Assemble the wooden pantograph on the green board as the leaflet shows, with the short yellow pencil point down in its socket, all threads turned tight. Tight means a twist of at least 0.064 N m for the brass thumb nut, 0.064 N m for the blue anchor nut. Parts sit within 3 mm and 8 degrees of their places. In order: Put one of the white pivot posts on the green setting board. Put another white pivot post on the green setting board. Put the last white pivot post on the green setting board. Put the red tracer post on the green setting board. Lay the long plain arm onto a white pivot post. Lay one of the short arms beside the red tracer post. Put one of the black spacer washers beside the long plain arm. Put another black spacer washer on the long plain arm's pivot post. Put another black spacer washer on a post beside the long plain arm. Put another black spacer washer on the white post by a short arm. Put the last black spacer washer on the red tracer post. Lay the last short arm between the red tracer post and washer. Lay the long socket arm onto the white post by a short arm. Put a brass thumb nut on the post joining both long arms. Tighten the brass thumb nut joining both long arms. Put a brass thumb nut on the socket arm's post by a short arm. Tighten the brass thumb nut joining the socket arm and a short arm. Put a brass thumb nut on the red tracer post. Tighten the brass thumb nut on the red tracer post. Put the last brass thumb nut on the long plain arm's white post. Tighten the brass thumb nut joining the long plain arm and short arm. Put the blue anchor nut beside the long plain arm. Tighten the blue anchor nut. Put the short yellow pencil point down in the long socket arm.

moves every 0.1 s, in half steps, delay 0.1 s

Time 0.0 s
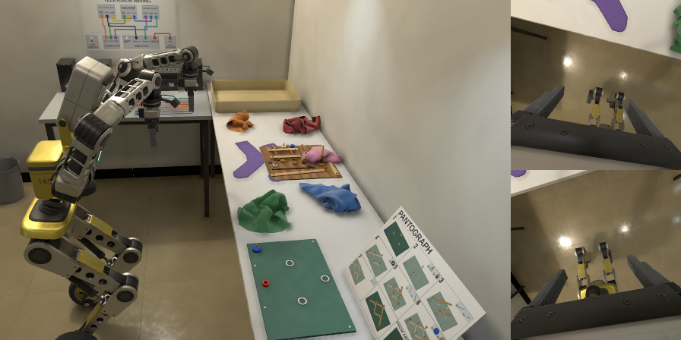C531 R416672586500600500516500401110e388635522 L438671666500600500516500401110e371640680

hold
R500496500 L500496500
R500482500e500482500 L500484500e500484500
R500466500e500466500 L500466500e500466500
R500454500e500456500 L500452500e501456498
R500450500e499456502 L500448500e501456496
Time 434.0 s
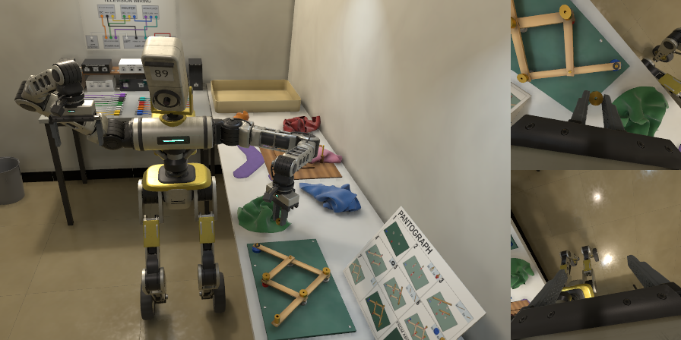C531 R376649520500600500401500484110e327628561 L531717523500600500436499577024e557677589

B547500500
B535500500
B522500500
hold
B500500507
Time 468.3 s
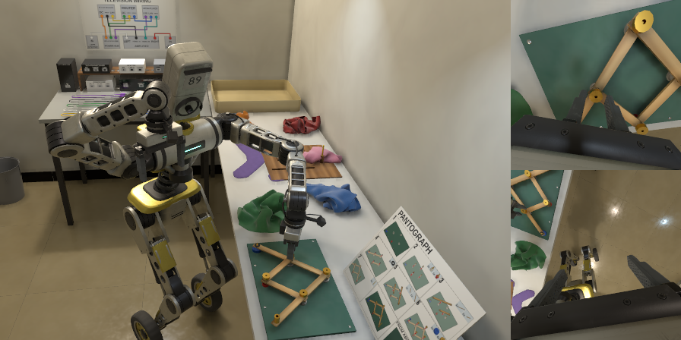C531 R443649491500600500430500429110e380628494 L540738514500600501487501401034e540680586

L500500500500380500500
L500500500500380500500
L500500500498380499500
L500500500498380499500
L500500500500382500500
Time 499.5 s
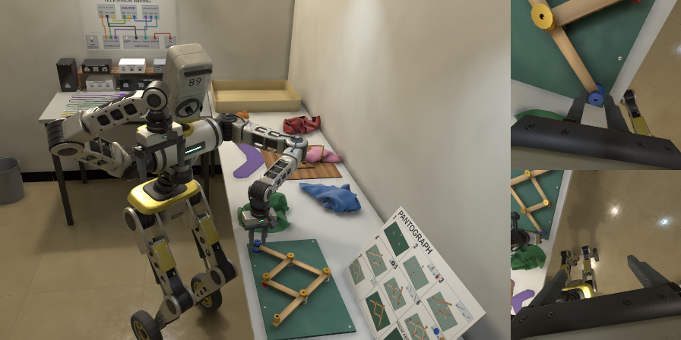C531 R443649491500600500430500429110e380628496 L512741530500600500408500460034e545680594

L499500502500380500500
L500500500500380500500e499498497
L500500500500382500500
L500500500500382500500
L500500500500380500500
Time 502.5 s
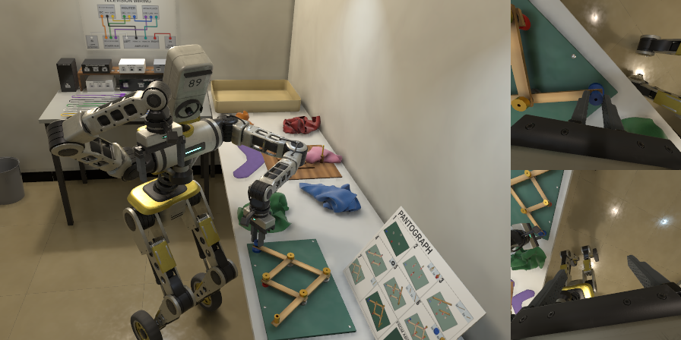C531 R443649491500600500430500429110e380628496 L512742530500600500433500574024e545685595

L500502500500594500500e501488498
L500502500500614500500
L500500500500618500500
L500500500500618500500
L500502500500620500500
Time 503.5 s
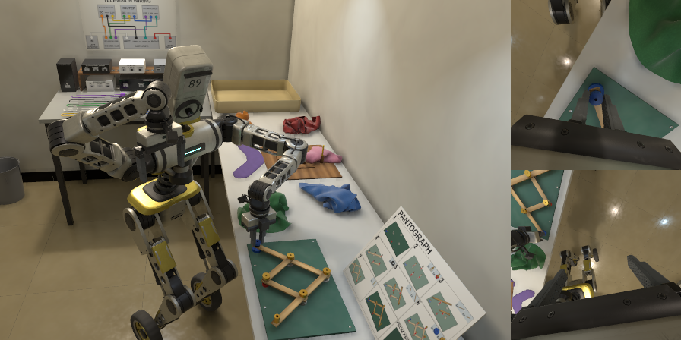C531 R443649491500600500430500429110e380628496 L512742531500600500595500532024e545682594

L500500500500620500500
L500500500500620500500
L500502500500618500500
L500500500500618500500
L500500500500620500500e499492497
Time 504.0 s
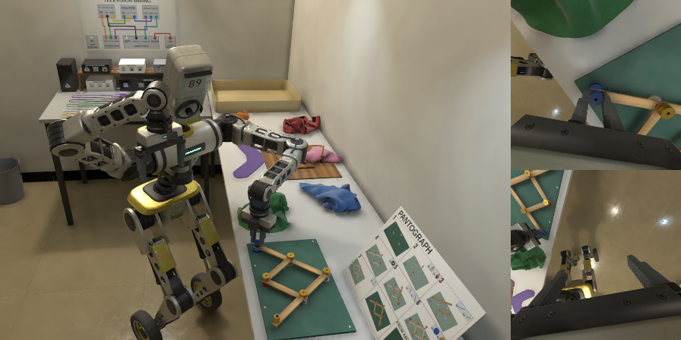C531 R443649491500600500430500429110e380628496 L512742531500600500571500430024e545682594

L500500500500620500500
L500502500500620500500
L500502500500620500500
L500502500500618500500
L500502500500618500500
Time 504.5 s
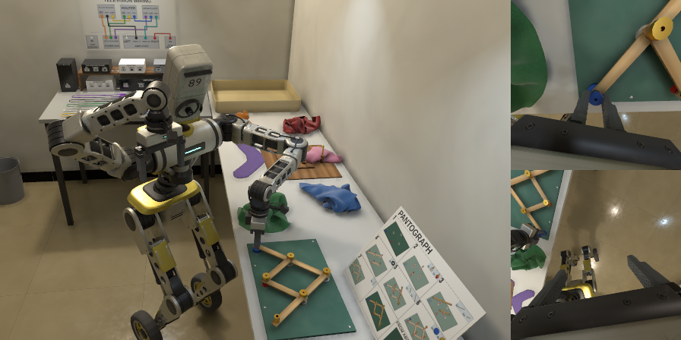C531 R443649491500600500430500429110e380628496 L512742530500600500480500402024e545680594

L500500500500620500500
L500500500500620500500
L500502500500620500500
L500500500500618500500
L500500500500610500500
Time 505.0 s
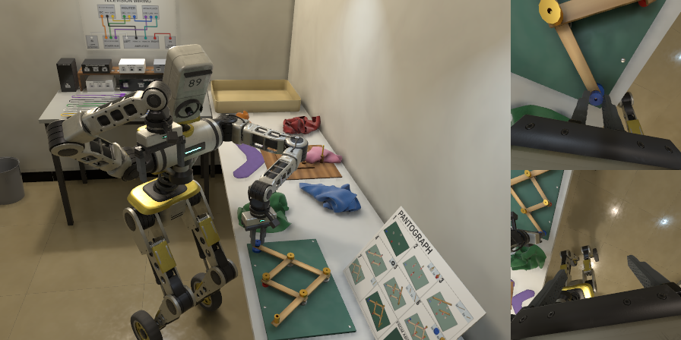C531 R443649491500600500430500429110e380628496 L512742530500600500401500483024e545680594

L500500500500570500500
L500500500500528500500
hold
hold
L500500500500500500510
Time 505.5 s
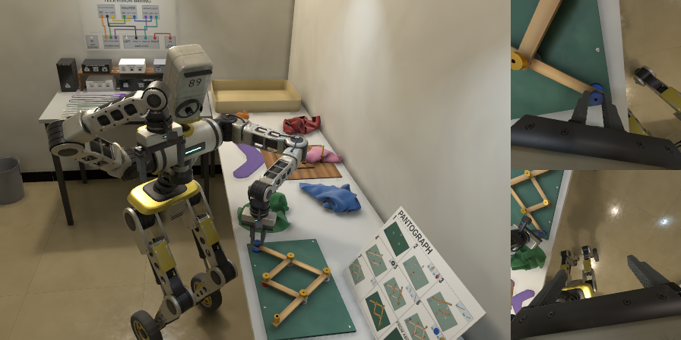C531 R443649491500600500430500429110e380628496 L512742530500600500403500526024e545680594

hold
hold
hold
L500500500500490500500
L500500500500450500500
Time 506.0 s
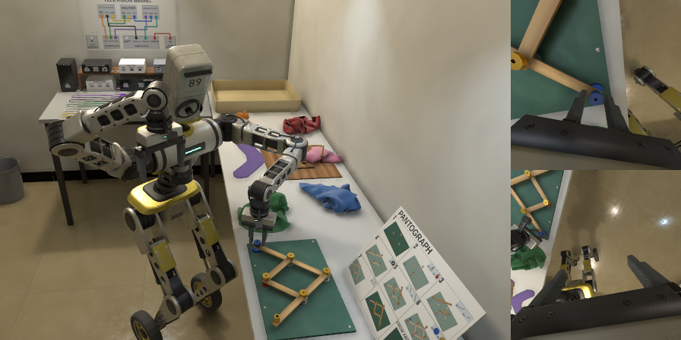C531 R443649491500600500430500429110e380628496 L512742530500600500403500523034e545680594

L500500500500408500500e499496497
L500500500500386500500
L500500500500382500500
L500502500500380500500
L500500500500380500500
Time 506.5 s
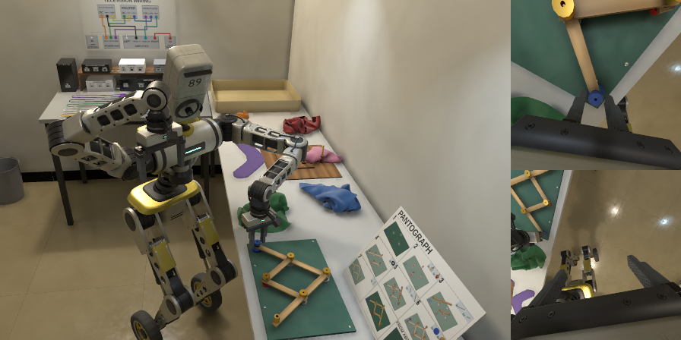C531 R443649491500600500430500429110e380628496 L512742530500600500419500441034e545680594

L500500500500380500500
L500500500500382500500
L500500500500382500500
L500500500500380500500e500500500
L500500500500380500500
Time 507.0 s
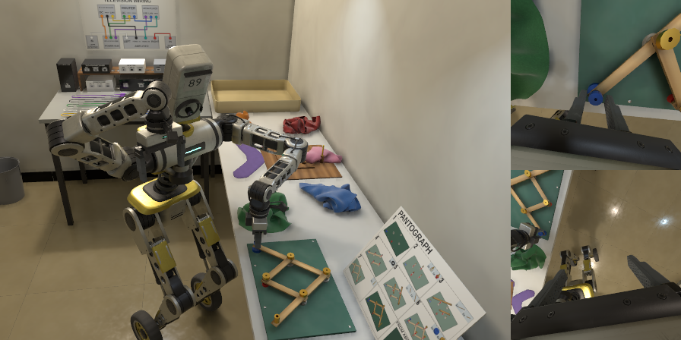C531 R443649491500600500430500429110e380628496 L512742530500600500516500401034e545681594

L500500500500380500500
L500502500500382500500
L500500500500382500500
L500500500500380500500e499498497
L500500500500380500500
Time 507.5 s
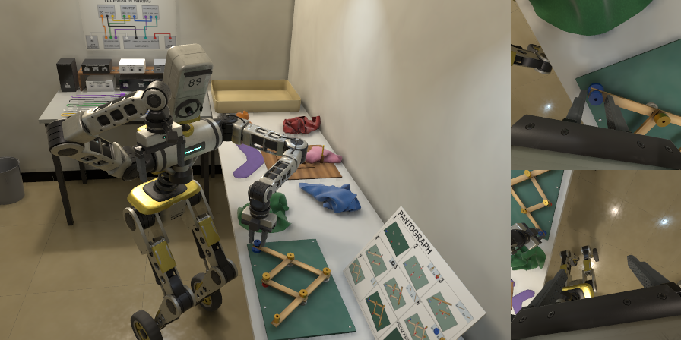C531 R443649491500600500430500429110e380628496 L512742530500600500598500480034e545682594

L500500500501382498500
L500500500501382498500
L500500500500380500500
L500500500500380500500
L500500500500382500500
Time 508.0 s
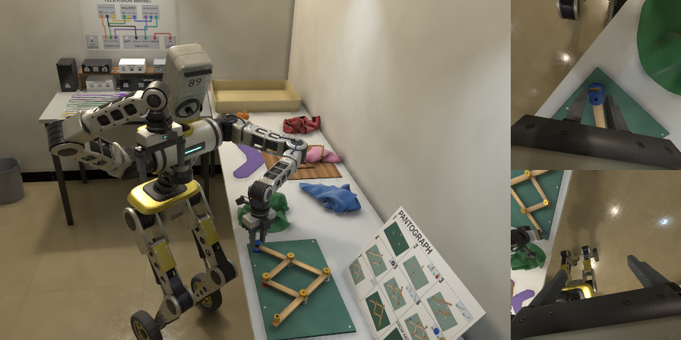C531 R443649491500600500430500429110e380628496 L512742530500600500571500571034e545683594

L500500500500382500500
L500500500500380500500e500502500
L500500500500380500500
L500500500500382500500
L500500500500390500500
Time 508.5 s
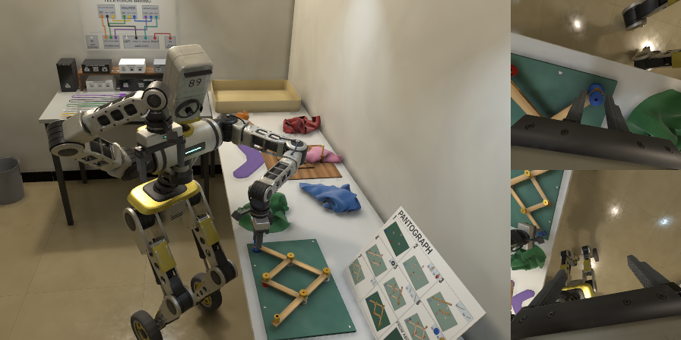C531 R443649491500600500430500429110e380628496 L512742530500600500470500595034e545684595

L500500500500430500500
L500500500500472500500
hold
hold
L500500500500502500467
hold
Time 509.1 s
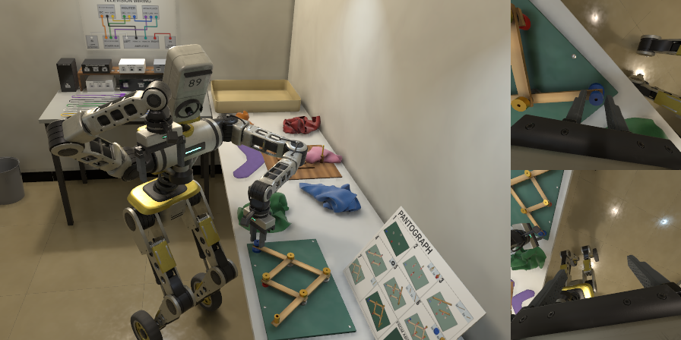C531 R443649491500600500430500429110e380628496 L512742530500600500433500574034e545685595

hold
hold
hold
hold
L500500500502508501500
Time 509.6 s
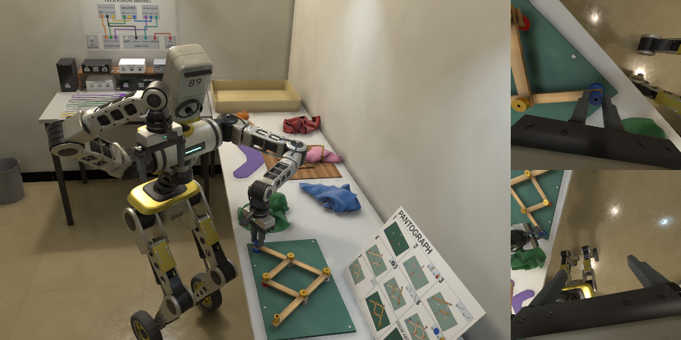C531 R443649491500600500430500429110e380628496 L512742531500600500433500575024e545685595

L500500500500548500500
L500500500500592500500
L500500500500614500500
L500500500500618500500
L500500500500620500500
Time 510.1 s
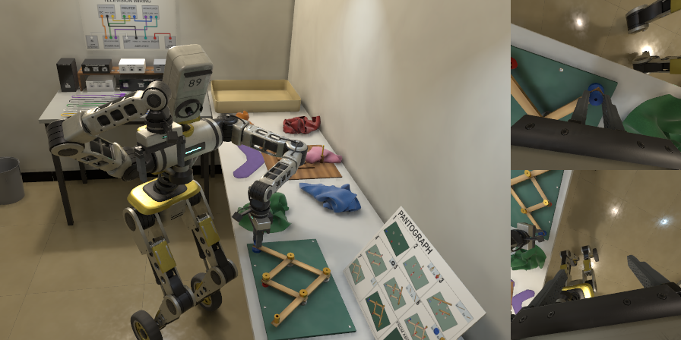C531 R443649491500600500430500429110e380628496 L512742531500600500494500600024e545684595

L500500500500620500500
L500500500500620500500e501488498
L500500500500618500500
L500500500500618500500
L500500500500620500500
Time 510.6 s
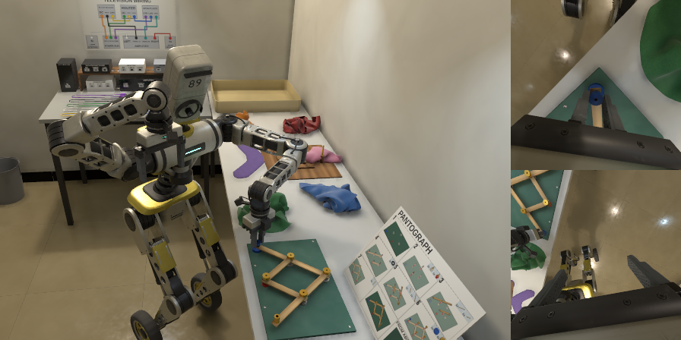C531 R443649491500600500430500429110e380628496 L512742530500600500580500560024e545682594

L500500500500620500500
L500500500500620500500
L500500500500620500500
L500500500500620500500
L500500500500618500500
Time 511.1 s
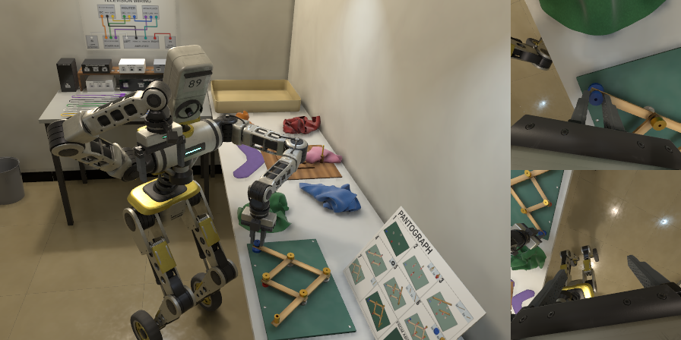C531 R443649491500600500430500429110e380628496 L512742530500600500584500446024e545681594

L500500500500618500500
L500500500500620500500
L500500500500620500500
L500500500500618500500
L500500500500618500500
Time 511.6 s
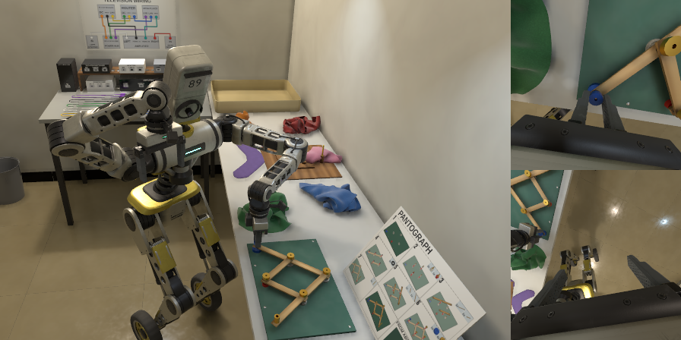C531 R443649491500600500430500429110e380628496 L512742530500600500502500400024e545681594

L500500500500620500500e499492497
L500500500500620500500
L500500500500620500500
L500500500500620500500
L500500500500618500500
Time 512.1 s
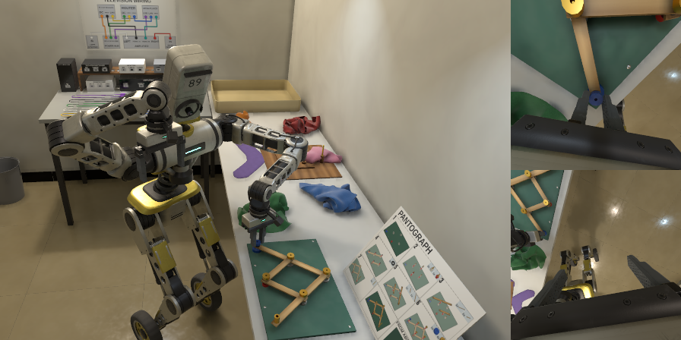C531 R443649491500600500430500429110e380628496 L512742531500600500412500453024e546680594

L500500500500610500500
L500500500500570500500
L500500500500528500500
hold
hold
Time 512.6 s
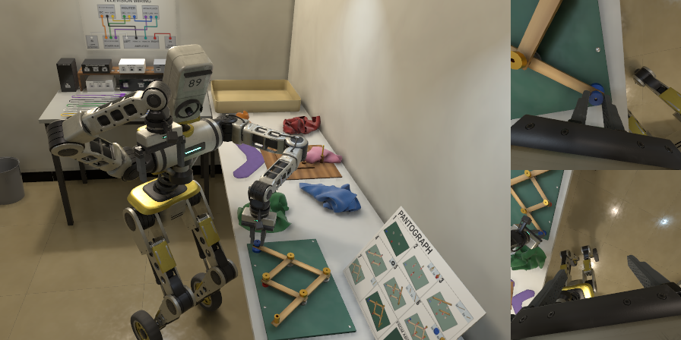C531 R443649491500600500430500429110e380628496 L512742531500600500403500525024e546680594

L500498500500500500510
L500496500500492500509
L500496500500450500500
L500500500500406500500
L500502500500386500500
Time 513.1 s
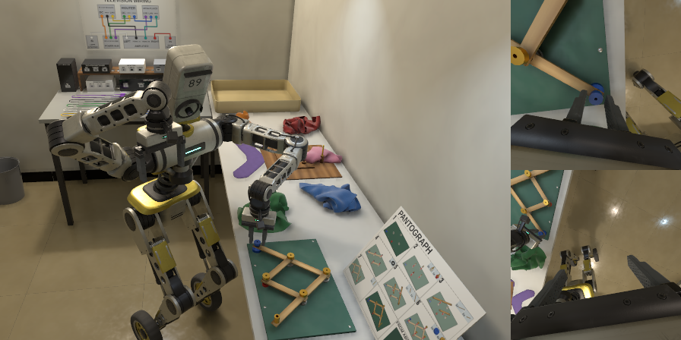C531 R443649491500600500430500429110e380628496 L512741530500600500401500511033e546679594

L500500500500382500500e498496495
L500498500500380500500
L500500500500380500500
L500500500500380500500
L500500500500380500500
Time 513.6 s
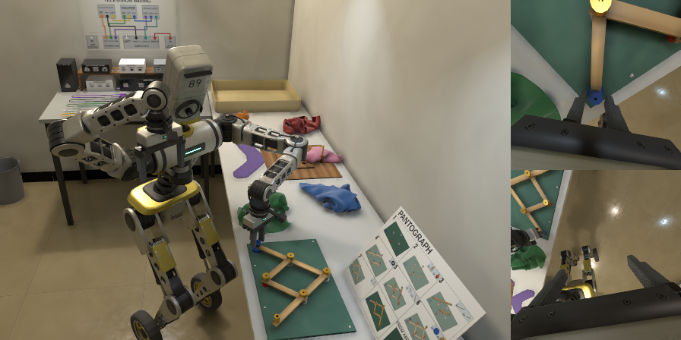C531 R443649491500600500430500429110e380628496 L512742531500600500452500412033e545680594

L500500500500382500500
L500500500499382502500
L500500500500380500500
L500500500500380500500
L500500500500380500500
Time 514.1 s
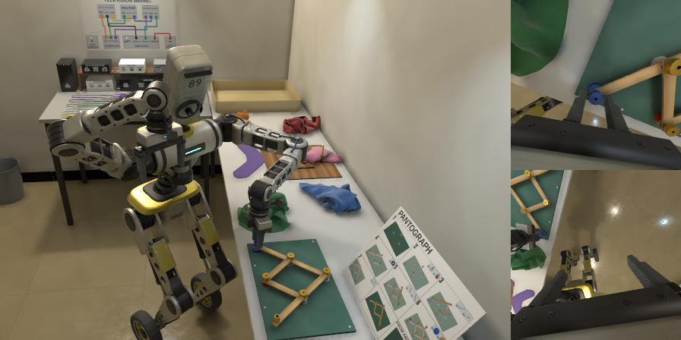C531 R443649491500600500430500429110e380628496 L512741531500600500547500412033e545681594

L500500500500382500500e500500500
L500500500500382500500
L500500500500380500500
L500502500500380500500
L500500500500380500500
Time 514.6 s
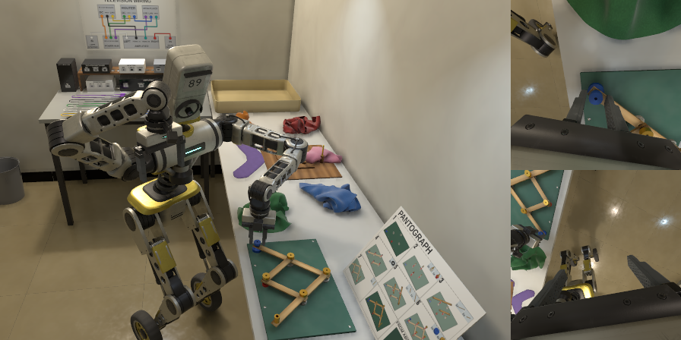C531 R443649491500600500430500429110e380628496 L512742530500600500599500513033e545682594

L500500500500382500500e499498497
L500500500500382500500
L500500500500380500500
L500500500500380500500
L500500500501382498500
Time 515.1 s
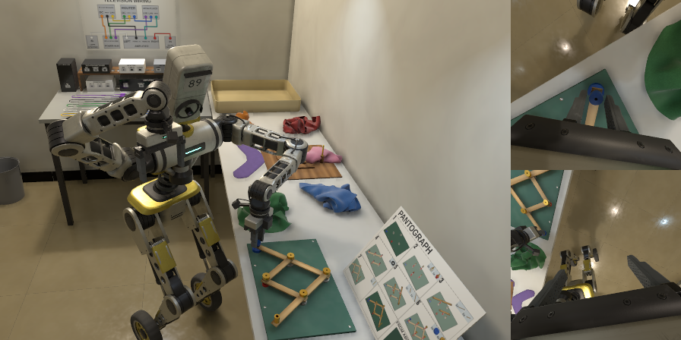C531 R443649491500600500430500429110e380628496 L512742530500600500544500590033e546682595

L500500500500382500500
L500500500500380500500
L500500500502388501500
L500500500500430500500
L500500500500474500500
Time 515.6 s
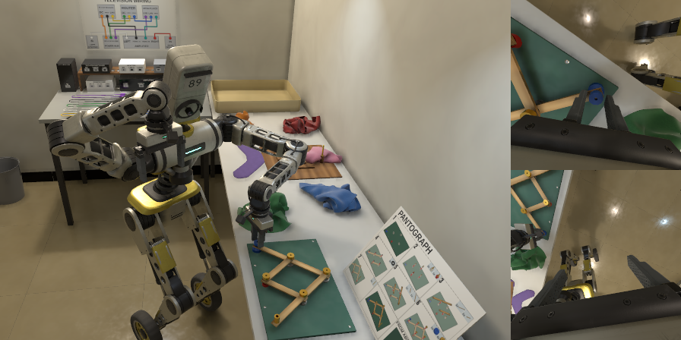C531 R443649491500600500430500429110e380628496 L512742530500600500437500577033e545684595

hold
hold
L500500500500500500467
hold
hold
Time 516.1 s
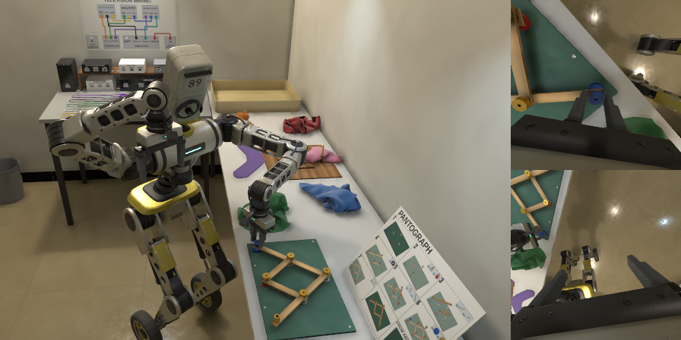C531 R443649491500600500430500429110e380628496 L512742531500600500433500574024e545684595

hold
L500500500500508500500
L500500500500548500500
L500500500500592500500e502486501
L500500500500614500500
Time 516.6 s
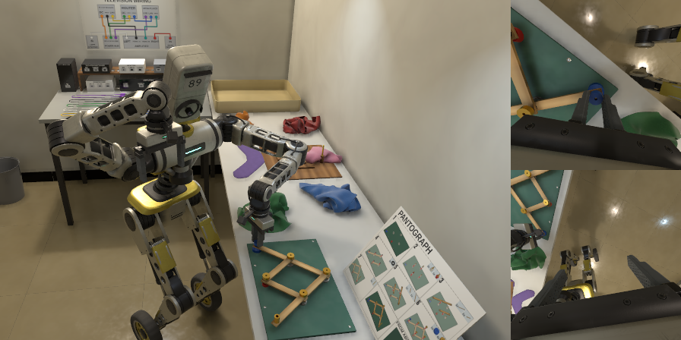C531 R443649491500600500430500429110e380628496 L512742531500600500452500588024e545684595

L500500500500620500500
L500500500500620500500
L500500500500620500500
L500500500500620500500
L500500500500620500500
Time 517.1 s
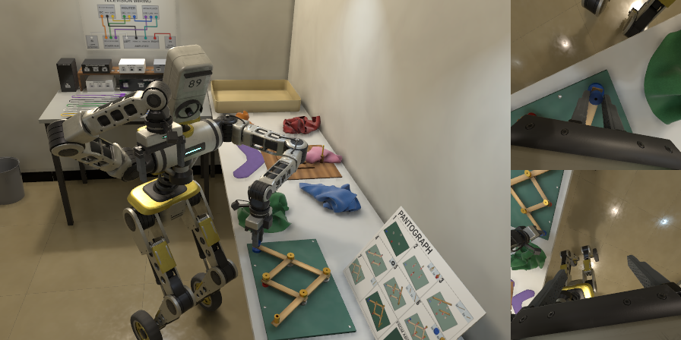C531 R443649491500600500430500429110e380628496 L512742530500600500565500576023e545682594

L500500500500618500500
L500500500500618500500
L500500500500620500500
L500500500500620500500
L500500500500618500500
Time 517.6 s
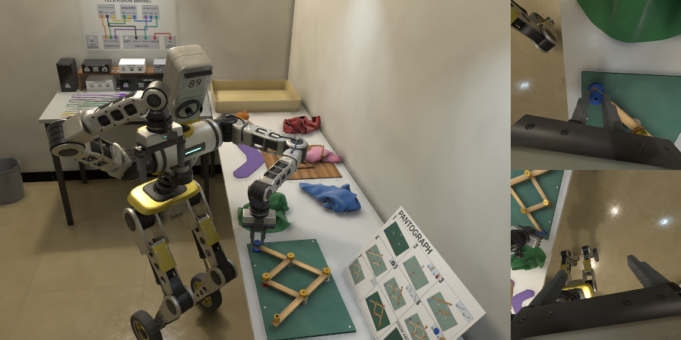C531 R443649491500600500430500429110e380628496 L512742530500600500599500488023e545682594

L500500500500620500500
L500500500500620500500
L500500500500620500500
L500500500500620500500
L500500500500620500500
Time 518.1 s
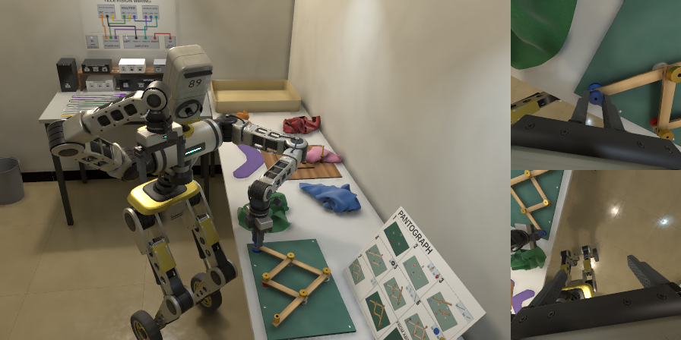C531 R443649491500600500430500429110e380628496 L512742530500600500536500407025e545681594

L500500500500622500500e499492497
L500500500500620500500
L500500500500620500500
L500500500500620500500
L500500500500620500500
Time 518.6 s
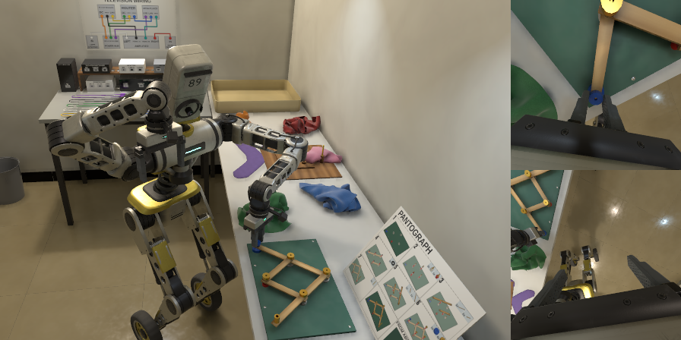C531 R443649491500600500430500429110e380628496 L512742530500600500433500426025e545680594

L500500500500620500500
L500500500500620500500
L500500500500614500500
L500500500500572500500
L500500500500528500500
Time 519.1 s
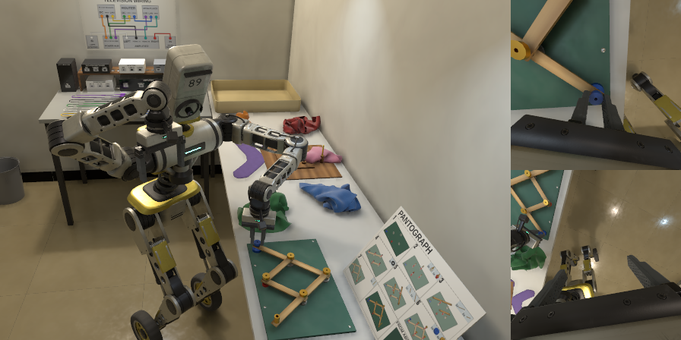C531 R443649491500600500430500429110e380628496 L512742531500600500402500520023e545680594

hold
hold
L500500500500500500510
hold
hold
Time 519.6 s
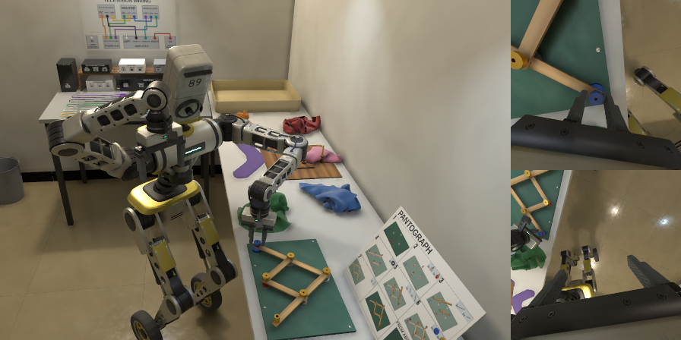C531 R443649491500600500430500429110e380628496 L512742531500600500403500525033e545679594

hold
L500500500500492500500
L500500500500452500500
L500500500500408500500
L500500500500386500500e499496497
L500500500500382500500
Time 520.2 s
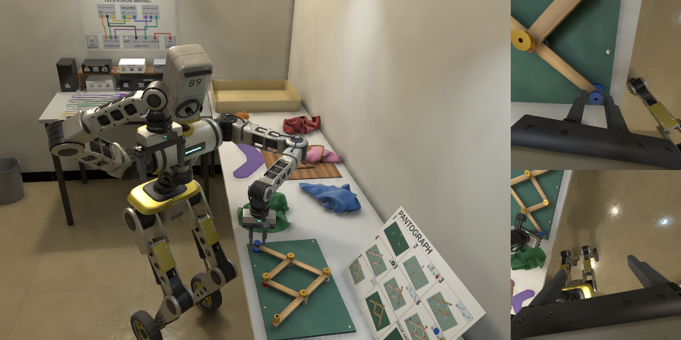C531 R443649491500600500430500429110e380628496 L512742530500600500400500491033e545680594

L500500500500382500500
L500502500500380500500
L500500500500380500500
L500500500500380500500
L500500500500382500500
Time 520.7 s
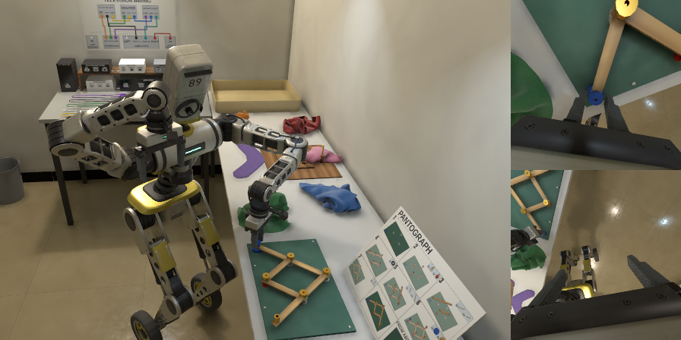C531 R443649491500600500430500429110e380628496 L512742530500600500462500407033e545680594

L500500500500382500500
L500500500500380500500e499498497
L500500500500380500500
L500500500500382500500
L500500500500382500500
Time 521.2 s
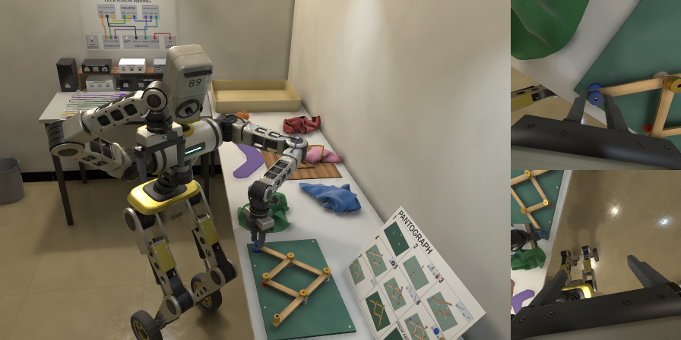C531 R443649491500600500430500429110e380628496 L512742530500600500565500424033e545680594

L500500500500380500500
L500500500500380500500
L500500500500382500500
L500500500500382500500
L500500500501380498500e499500497
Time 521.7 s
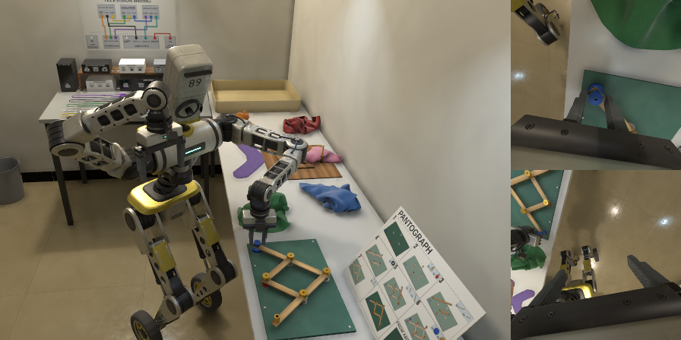C531 R443649491500600500430500429110e380628496 L512742530500600500597500523033e545682594

L500500500501380498500
L500500500500382500500
L500500500500382500500
L500500500500380500500
L498500499500380500500e500502500
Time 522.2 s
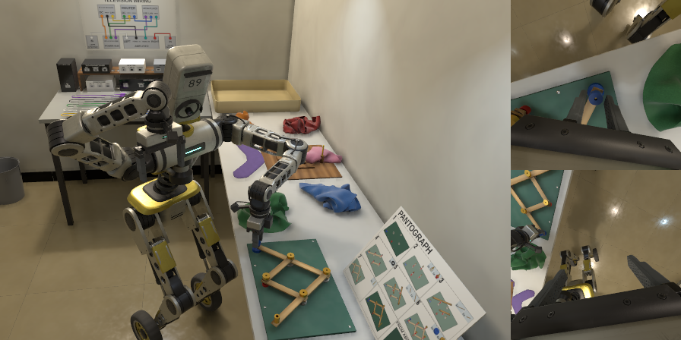C531 R443649491500600500430500429110e380628496 L512742530500600500513500599033e545683594

L500500500500382500500
L500500500500390500500
L500500500500430500500
L500500500500474500500
hold
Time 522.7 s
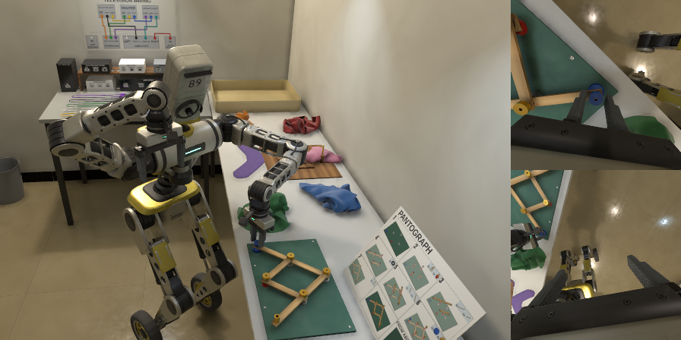C531 R443649491500600500430500429110e380628496 L512742530500600500434500575033e545684595

L500500500500500500500
hold
L500500500500500500467
hold
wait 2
L500500500500508500500
